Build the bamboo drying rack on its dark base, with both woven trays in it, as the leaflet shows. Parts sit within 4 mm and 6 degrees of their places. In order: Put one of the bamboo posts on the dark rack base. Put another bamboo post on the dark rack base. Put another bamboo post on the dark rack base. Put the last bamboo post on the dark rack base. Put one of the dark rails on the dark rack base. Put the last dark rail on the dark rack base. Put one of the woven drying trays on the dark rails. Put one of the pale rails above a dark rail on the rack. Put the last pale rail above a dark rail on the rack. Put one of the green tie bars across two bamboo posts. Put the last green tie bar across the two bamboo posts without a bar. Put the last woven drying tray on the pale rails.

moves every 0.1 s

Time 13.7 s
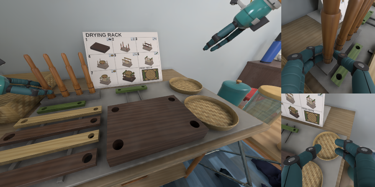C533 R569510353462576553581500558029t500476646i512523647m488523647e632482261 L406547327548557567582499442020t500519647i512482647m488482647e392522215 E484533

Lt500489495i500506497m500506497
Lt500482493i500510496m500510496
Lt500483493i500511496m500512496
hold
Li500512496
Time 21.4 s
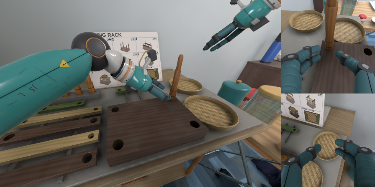C533 R569511353462576553581500558029t500476646i512523647m488523647e632482261 L516544316575559530536502407033t500526646i512476646m488476646e430526243 E484533

L453497493500494499500e468508478
L450499494500493499500e468505476
L449501494500492499500e469505474
L450500495500492500500e471503474
L450501495500491500500
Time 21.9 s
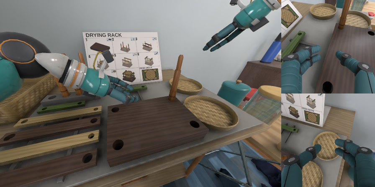C533 R569511353462576553581500558029t500476646i512523647m488523647e632482261 L488543313570558541550502413033t500526646i512476646m488476646e412530229 E484533

L450500496500491499500
L450500498500492499500
L450500500500492499500
L450500501500492499500e481497479
L450501502500492500500e484497481
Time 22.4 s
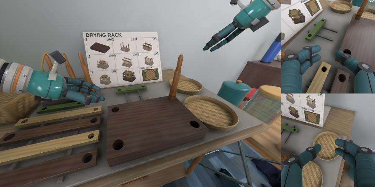C533 R569511353462576553581500558029t500476646i512523647m488523647e632482261 L460543312563557552563501422033t500526646i512476646m488476646e399528216 E484533

L450501503499492500500e485494484
L450499505500492499500e486493486
L449500506500492499500e487493488
L451501507500492500500e489493491
L451500508500492500500e490492493
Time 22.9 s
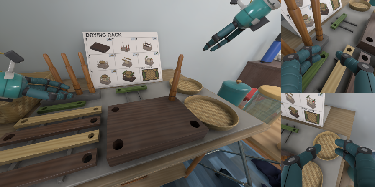C533 R569510353462576553581500558029t500476646i512523647m488523647e632482261 L432543316555557561574500433033t500526646i512476646m488476646e391525208 E484533

L451501508500492499500e492492495
L454503511500493499500e494494500
L462503514500493500500e497495506
L481507516
L499506517
